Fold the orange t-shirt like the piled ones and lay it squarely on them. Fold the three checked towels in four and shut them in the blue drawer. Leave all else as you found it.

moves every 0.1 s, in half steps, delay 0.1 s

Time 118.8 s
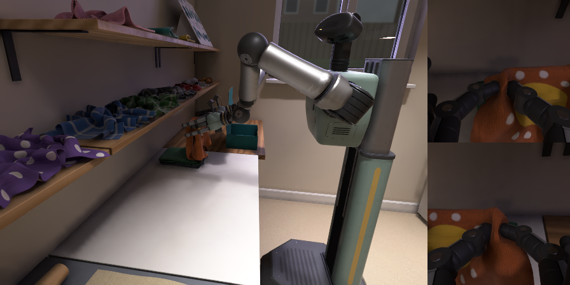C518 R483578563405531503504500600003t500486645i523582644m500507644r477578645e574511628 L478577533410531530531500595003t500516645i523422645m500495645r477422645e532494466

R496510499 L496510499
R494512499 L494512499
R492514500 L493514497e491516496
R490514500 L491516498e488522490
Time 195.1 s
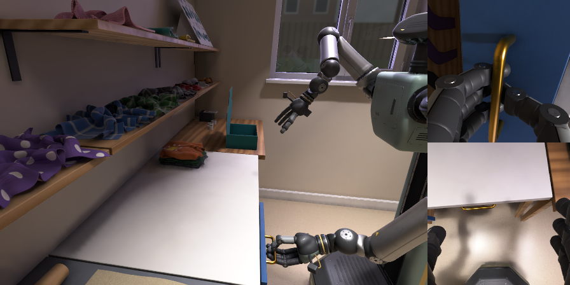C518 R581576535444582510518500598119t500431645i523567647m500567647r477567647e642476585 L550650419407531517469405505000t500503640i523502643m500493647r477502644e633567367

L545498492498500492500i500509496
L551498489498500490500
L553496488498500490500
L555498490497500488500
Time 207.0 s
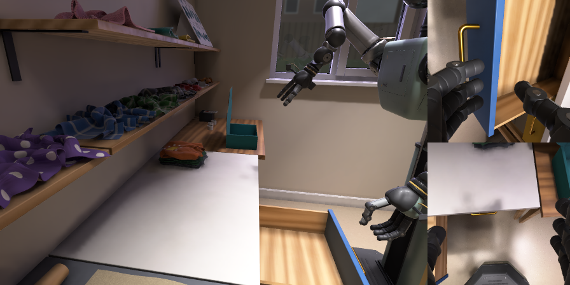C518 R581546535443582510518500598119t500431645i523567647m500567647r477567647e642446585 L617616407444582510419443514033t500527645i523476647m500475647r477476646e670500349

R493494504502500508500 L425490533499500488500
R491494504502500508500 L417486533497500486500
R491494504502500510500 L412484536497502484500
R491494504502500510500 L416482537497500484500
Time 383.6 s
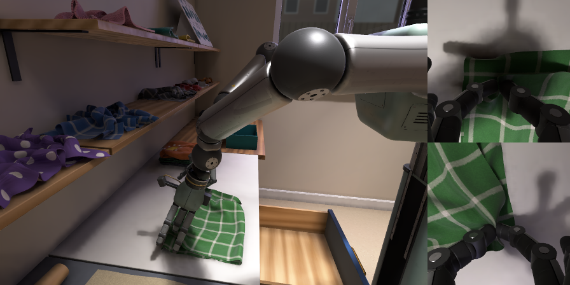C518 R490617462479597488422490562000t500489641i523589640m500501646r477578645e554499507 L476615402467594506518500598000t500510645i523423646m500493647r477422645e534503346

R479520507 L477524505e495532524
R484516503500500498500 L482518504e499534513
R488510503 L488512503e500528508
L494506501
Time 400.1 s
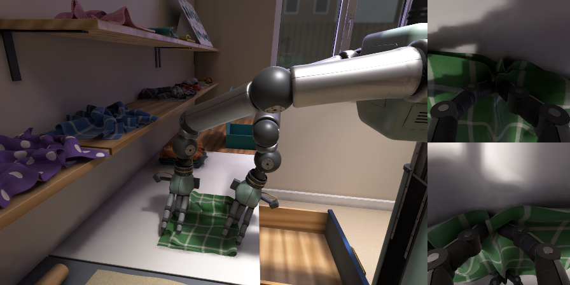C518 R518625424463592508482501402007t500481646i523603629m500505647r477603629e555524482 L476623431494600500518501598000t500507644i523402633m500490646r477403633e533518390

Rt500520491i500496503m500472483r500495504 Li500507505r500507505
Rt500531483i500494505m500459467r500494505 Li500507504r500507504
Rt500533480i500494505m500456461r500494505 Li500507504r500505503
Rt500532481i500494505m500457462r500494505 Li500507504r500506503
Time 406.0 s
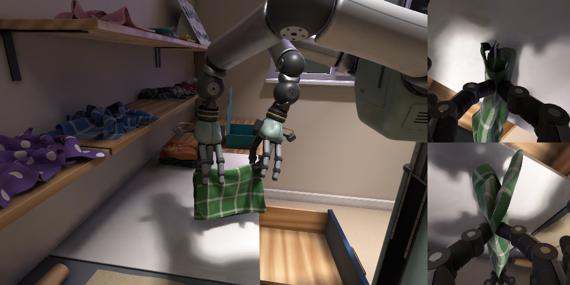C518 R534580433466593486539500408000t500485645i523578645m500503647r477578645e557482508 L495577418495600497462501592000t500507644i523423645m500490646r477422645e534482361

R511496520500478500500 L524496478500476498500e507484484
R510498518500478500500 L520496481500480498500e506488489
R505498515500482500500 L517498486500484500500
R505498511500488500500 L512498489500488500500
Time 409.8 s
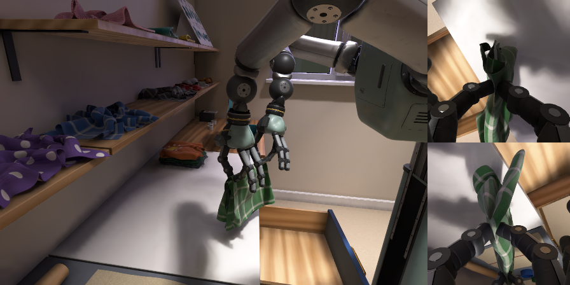C518 R541580442477593471578500438000t500485645i523578645m500503647r477578645e565484530 L516577407496600495422500562000t500507644i523423645m500490646r477422645e538477346

R516500509500476500500 L546500488502474498500e505504485
R518502506500474500500 L545502488500476500500
R517502504500476500500 L543502491500476500500
R517506502500478500500 L545504492500478500500e503494497
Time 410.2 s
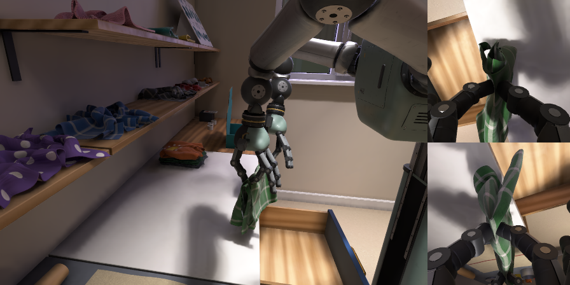C518 R545580443483593467589500454000t500485645i523578645m500503647r477578645e568485534 L526578404497600495411500546000t500507644i523423645m500490646r477422645e540478342

R521514502500480500500 L547512492500480500500e503486503
R521522502500482500500 L551522491500482498500e498498502
R521532502500484500500 L550532493500484498500e493516504
R518538500500486500500 L545538492500486500500
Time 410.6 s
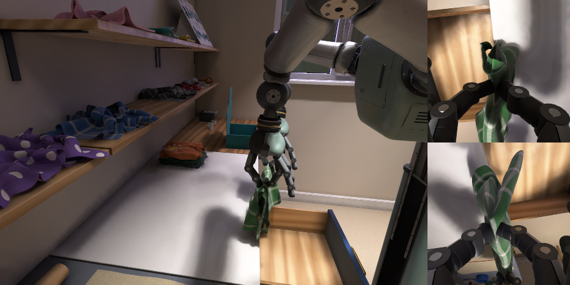C518 R549584443488593465595500469000t500485645i523578645m500503647r477578645e568487536 L536581402498600494405500531000t500507644i523423645m500490646r477422645e540477341

R516542500498484500500 L539542493500484500500e487542499
R514544499498484500500 L532544495502484500500
R510546500500490500500 L518544498500490500500
R504544499e492526493 L508544498500496500500
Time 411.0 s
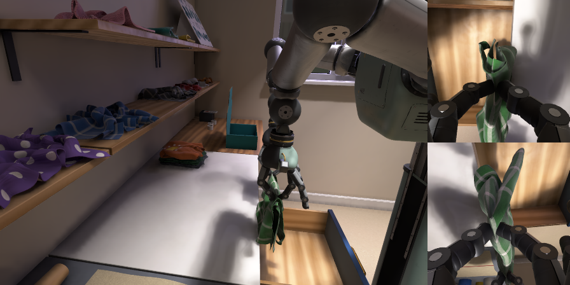C518 R552593444493593463598500480000t500485645i523578645m500503647r477578645e567494536 L544591401499600495402500520000t500507644i523423645m500490646r477422645e538484342

R504546501e492526492 L504546499
R502546500 L502548500
R504550499 L504550499
R502550500 L504550499
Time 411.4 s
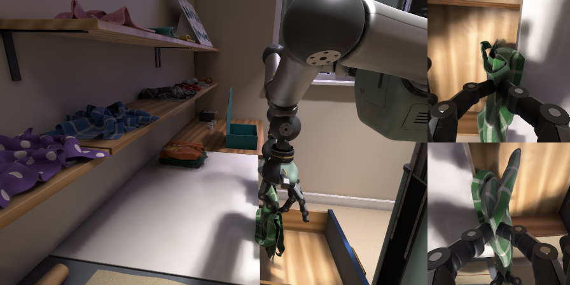C518 R553603444493593463598500482000t500485645i523578645m500503647r477578645e566500535 L545601401499600495402500518000t500507644i523423645m500490646r477422645e536492343

R504546499 L504546499
R504544499 L504544499
R504540499 L504538499
R506536499 L506534499
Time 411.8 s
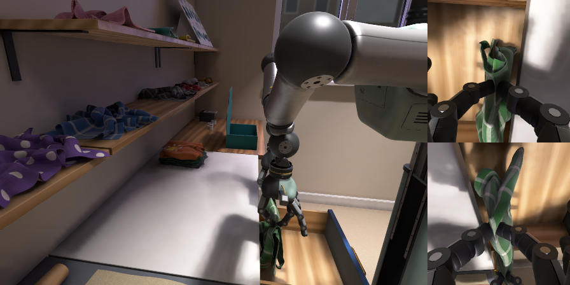C518 R553614443494593463598500482000t500485645i523578645m500503647r477578645e565509534 L545612401500600495402501519000t500507644i523423645m500490646r477422645e534500345

R508532498 L510534500e494520511
R510530500 L510530500
R512530499e498518492 L512528497
R516528497 L516528497e503536497
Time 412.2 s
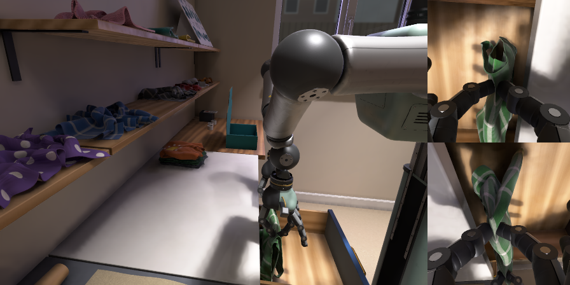C518 R554622443494593463598500482000t500485645i523578645m500503647r477578645e565515533 L546620401499600495402500519000t500507644i523423645m500490646r477422645e534505347

R521526495 L523528495e506546490
R527526494 L529526494e507542492
R532526495 L532524495
R536526494 L534524495
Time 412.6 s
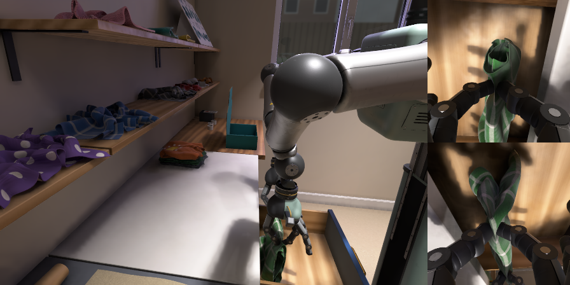C518 R558628442493593463598500481000t500485645i523578645m500503647r477578645e565519531 L551626400500600495402501519000t500507644i523423645m500490646r477422645e535513346

R538524494 L536524494
R535524492 L537524492
R533524493 L535524492e508534498
R532526495e513536501 L534524495e508536498
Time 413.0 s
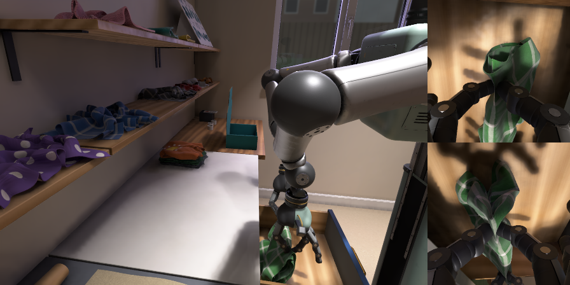C518 R566634441493593463598500482000t500485645i523578645m500503647r477578645e566525530 L558632398499600495402500519000t500507644i523423645m500490646r477422645e535518346

R530526496e523544509 L532524495e508532500
R530526496 L530526496e513538493
R530526496 L529526494e517542484
R529526494 L529526492500498500500e516538490
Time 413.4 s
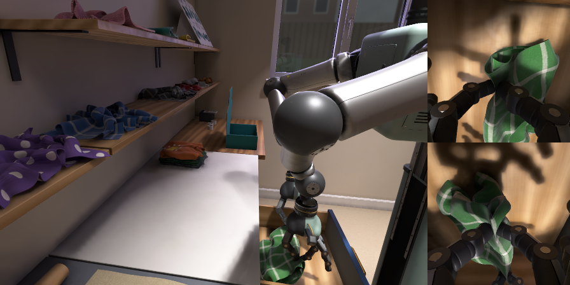C518 R572640440493593464598500482000t500485645i523578645m500503647r477578645e569533531 L564638397499600495402500519000t500507644i523423645m500490646r477422645e537526345

R529526494 L529528494
R529528494e521538504 L530528496500500502500
R527528494e531546510 L530526496
R530528496 L532526495
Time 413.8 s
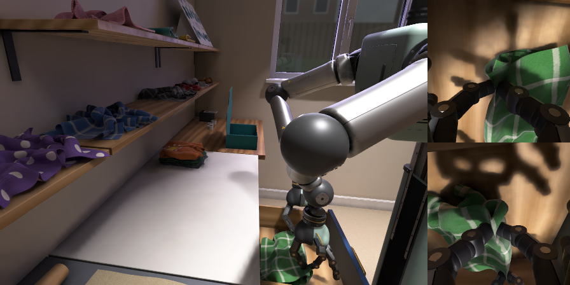C518 R578646438493593463598500482000t500485645i523578645m500503647r477578645e572540530 L570644396499600495402500518000t500507644i523423645m500490646r477422645e540534345

R526522496 L527522494e517530492
R524522497 L523522495e523536483
R518516496 L518516496e518526488
R514512497 L514510497e509514496
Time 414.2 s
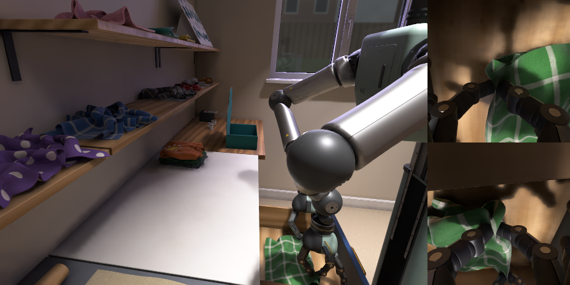C518 R584652438494593464598500482000t500485645i523578645m500503647r477578645e576547530 L576650395499600495402500518000t500507644i523423645m500490646r477422645e544541343

L508504498
L504502499
hold
hold
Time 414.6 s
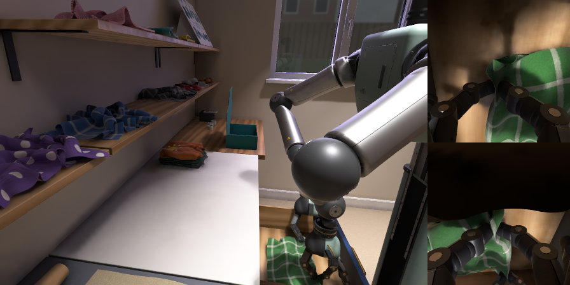C518 R586654437493593464598500482000t500485645i523578645m500503647r477578645e577548529 L578651395499600495402500518000t500507644i523423645m500490646r477422645e545543342

hold
hold
L500498500
hold
hold
L500500500
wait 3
R498498500t500513494i500502499m500480488r500503499 L496496501t500476484i500497499m500540471r500497499
R492496502t500503498i500512494m500497496r500512493 L490496502t500492494i500489494m500521488r500488494
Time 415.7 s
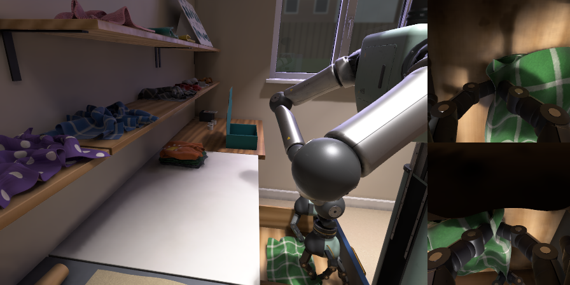C518 R586654437494593464598500482000t500485645i523578645m500503647r477578645e577548529 L577651395499600495402500518000t500507644i523423645m500490646r477422645e545542342

R486496503t500491500i500518489m500516499r500516491 L488496503t500513500i500482490m500494499r500482490
R487496505t500486500i500520487m500523500r500519487 L488496503t500520501i500483490m500483501r500486492
R488494503t500486501m500523501 L486494503t500522502i500487491m500479502r500488491
R488494503t500492501i500505496m500513501r500509493 L486494503t500514501i500491493m500486501
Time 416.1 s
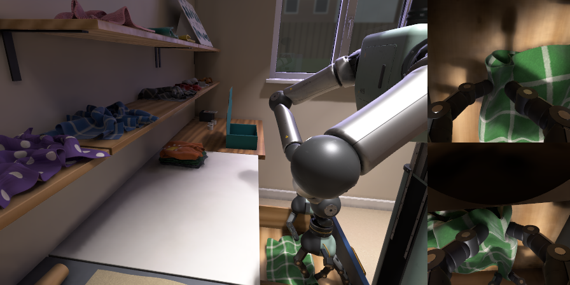C518 R583653438493593464598500482024t500477644i523596635m500519646r477596635e576547530 L575651395499600495402500518020t500519644i523404635m500482646r477405636e544541342

R490496502i500505496m500504500 L488496503t500506500m500495500r500494495
R490496502i500505496 L492496502t500501500r500496496
Ri500503497r500501499 L497498503
L500498502r500499499
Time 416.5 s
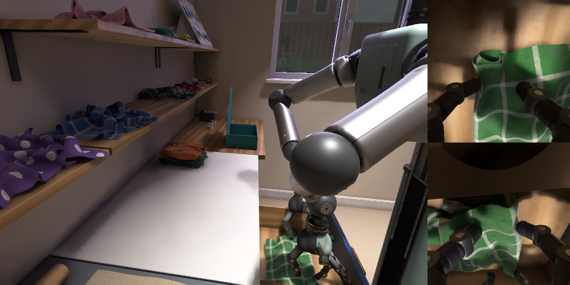C518 R580652438493593464598500482037t500472645i523603629m500527646r477602629e575546530 L572650395499600495402500518038t500528645i523398629m500473646r477399631e544540342

Ri500501499
Ri500504497 Lr500497498
Lr500497497
Ri500502498 Lr500498498
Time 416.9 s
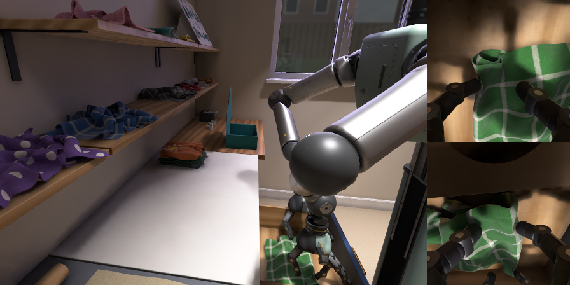C518 R580652438493593464598500482037t500472645i523602630m500527646r477603629e575546530 L572650396499600495402500518037t500528645i523397629m500473646r477399631e544540342

hold
hold
R500490502 L500490500
R500482502 L500480500
R500472500 L500472500
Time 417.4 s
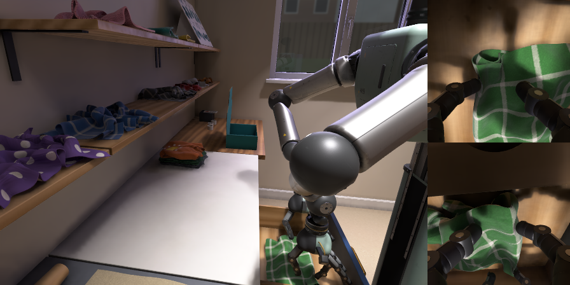C518 R580651438494593464598500482037t500472645i523603629m500527646r477603629e575545530 L572649396499600495402500518037t500528645i523397629m500473646r477397629e544540342

R500462500 L500464502
R498456502 L497456503
R496452501 L496452501
R497452503 L494452501
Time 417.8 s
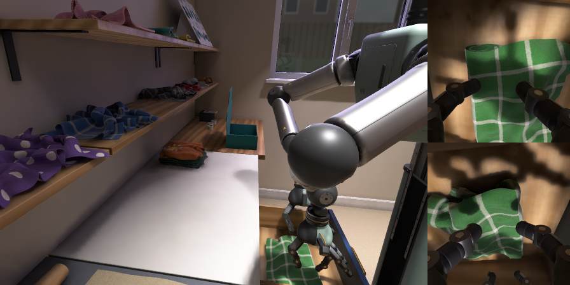C518 R580644439493593463598500482037t500472645i523603629m500527646r477603629e574541532 L571642396499600495402500518037t500528645i523397629m500473646r477397629e542536341

R493452506e488464509 L492452500
R491454506e488462509 L489454498
R490454508e492466510 L487454497
R488454511e495466513 L485452495
